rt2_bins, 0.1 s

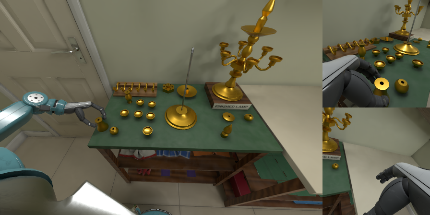R 447 -332 294, 5 12 -99, 91 -42 0, 96, tips 15 -12 123, 21 106 124, 4 106 125. L 353 441 48, -7 -70 -71, -100 10 0, 39, tips 15 -21 124, 24 -75 125, 6 -76 125. Base. Camera 172 34 488, 63 30 -72, 43 -90 0

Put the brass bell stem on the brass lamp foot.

0 128 128 128 128 128 128 0 128 128 128 128 128 128 128 128 128 128 128 128 128 128 128 165 128 128 128 128 129 128 128 129 128 128 128 128
